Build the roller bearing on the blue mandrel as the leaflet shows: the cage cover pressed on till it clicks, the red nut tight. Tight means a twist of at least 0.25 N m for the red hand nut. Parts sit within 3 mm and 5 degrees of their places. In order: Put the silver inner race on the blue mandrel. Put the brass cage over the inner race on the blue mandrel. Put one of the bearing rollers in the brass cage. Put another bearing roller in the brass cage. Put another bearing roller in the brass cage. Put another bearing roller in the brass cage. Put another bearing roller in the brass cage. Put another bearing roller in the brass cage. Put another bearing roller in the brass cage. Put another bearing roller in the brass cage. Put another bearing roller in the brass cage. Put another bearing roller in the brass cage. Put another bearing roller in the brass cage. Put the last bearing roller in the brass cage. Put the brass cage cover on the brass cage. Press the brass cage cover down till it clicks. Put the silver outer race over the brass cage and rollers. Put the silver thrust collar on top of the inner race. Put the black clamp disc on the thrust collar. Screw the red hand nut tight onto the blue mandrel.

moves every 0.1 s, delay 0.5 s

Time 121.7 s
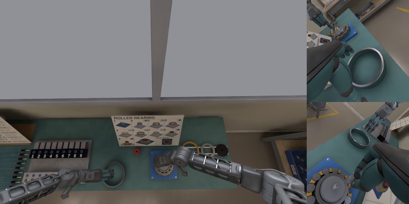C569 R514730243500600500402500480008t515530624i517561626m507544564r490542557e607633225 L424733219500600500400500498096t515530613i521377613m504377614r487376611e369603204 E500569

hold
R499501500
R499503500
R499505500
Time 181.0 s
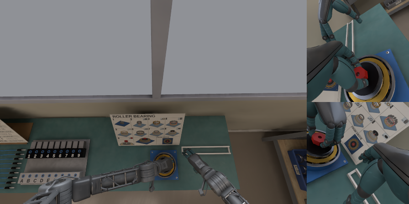C569 R559724243500600500448500585096t515486622i521608623m504608624r488609621e612619165 L522730237500600501402500482028t521477624i521433625m504434625r487438622e417644224 E500569

L502498503500527500500t488461484
L502499503500518500500
Lt485462483i500526490
L502499502500503500500
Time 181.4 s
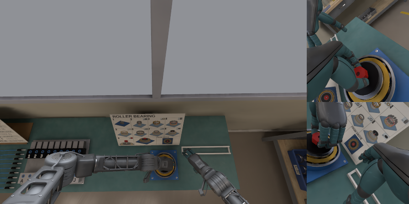C569 R559724243500600500448500585096t515486622i521608623m504608624r488609621e612619165 L522730237500600500402500519027t524476624i520433625m503435625r487438622e421637246 E500569

hold
hold
hold
L502498503t492480494i501514496m501506498
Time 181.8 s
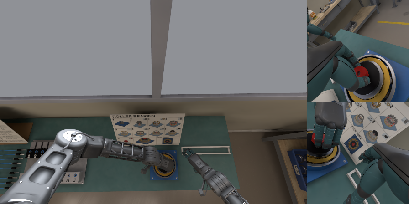C569 R559724243500600500448500585096t515486622i521608623m504608624r488609621e612619165 L522731237500600500409500541026t526475624i519432625m503435625r487438622e428630260 E500569

L502497503t501500500i500501500m500501500
Lt500502500i500498500m500498500r500498500
L501496502t498504500i499496500m500496500r500495500
L500486501t494510500i500491500m500489500r500486500
L495477501500500500500t490516500i501483499m500483500r500481500
L478477502500494500500t490512500i502489500m501486500
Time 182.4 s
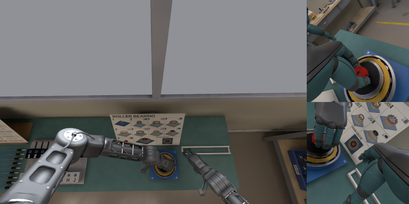C569 R559724243500600500448500585096t515486622i521608623m504608624r488609621e612619165 L522730238500600500409500542028t528475624i519431626m503435625r487438622e429629260 E500569

L459484503500487500500t493505500i502496500m501493500r500491499
L446491503500481500500t496499500
L444495504500477500500r500499500
L445499505500476500500
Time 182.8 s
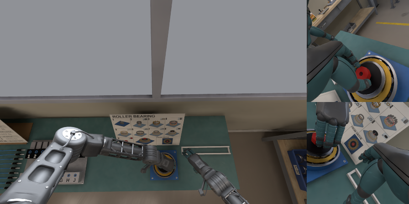C569 R559724243500600500448500585096t515486622i521608623m504608624r488609621e612619165 L521725238500600500410500543048t523486624i519421626m503424625r487425622e426628262 E500569

L445501504500476500500
L449503505500476500500
L455505504500476500500
L466507503500479500500t499500500
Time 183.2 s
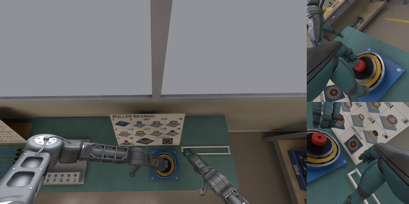C569 R559724243500600500448500585096t515486622i521608623m504608624r488609621e612619165 L503720240500600500402500521059t516490624i521416626m504417625r487416621e403626250 E500569

L477508501501482500500
L488506501501489500500
hold
hold
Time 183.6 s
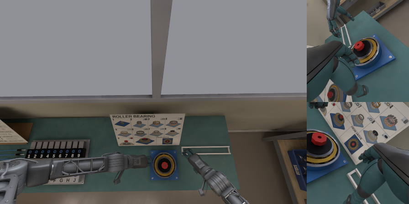C569 R559724243500600500448500585096t515486622i521608623m504608624r488609621e612619165 L483721242500600500401500487058t516490624i521417626m504417625r487416622e385622230 E500569

hold
hold
hold
hold
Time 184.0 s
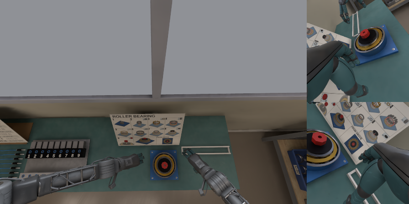C569 R559724243500600500448500585096t515486622i521608623m504608624r488609621e612619165 L477723242500600500404501470058t515490624i521417626m504417625r487416622e382622219 E500569

hold
hold
hold
hold
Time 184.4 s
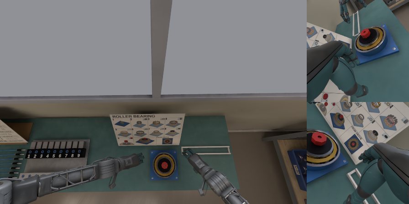C569 R559724243500600500448500585096t515486622i521608623m504608624r488609621e612619165 L477724242500600500404500471058t515490624i521417626m504417625r487416622e382622219 E500569

hold
hold
hold
hold
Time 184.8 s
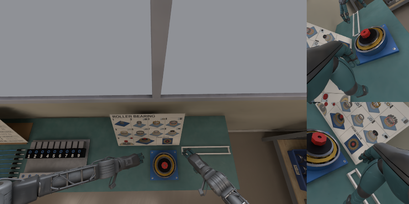C569 R559724243500600500448500585096t515486622i521608623m504608624r488609621e612619165 L477724242500600500404500471058t515490624i521417626m504417625r487416622e382622219 E500569

hold
hold
hold
hold
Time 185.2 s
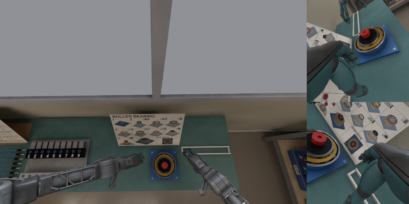C569 R559724243500600500448500585096t515486622i521608623m504608624r488609621e612619165 L477724242500600500404500471058t515490624i521417626m504417625r487416622e382622219 E500569

done
